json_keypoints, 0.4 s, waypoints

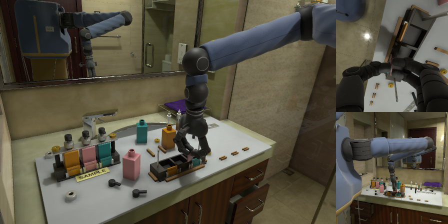R 644 -335 895, 8 -13 -99, 99 12 6, 0, tips 0 -13 158, 15 9 160, -15 9 160. Base. Camera 192 242 1348, 67 -65 -37, -68 -73 6
{"arm": {"points": [634.5, -319.4, 1013.2, 634.0, -336.2, 893.9, 653.8, -333.7, 895.2], "thumb": [0.0, -12.8, 158.0], "index": [15.2, 8.6, 160.0], "middle": [-15.2, 9.3, 159.6]}, "base": [0.0, 0.0, 0.000]}

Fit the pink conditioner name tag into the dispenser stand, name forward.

{"arm": {"points": [639.6, -297.5, 1004.0, 640.6, -312.7, 884.6, 660.3, -315.3, 886.8], "thumb": [0.0, -6.7, 154.8], "index": [15.2, 3.4, 157.6], "middle": [-15.2, 4.6, 157.4]}}
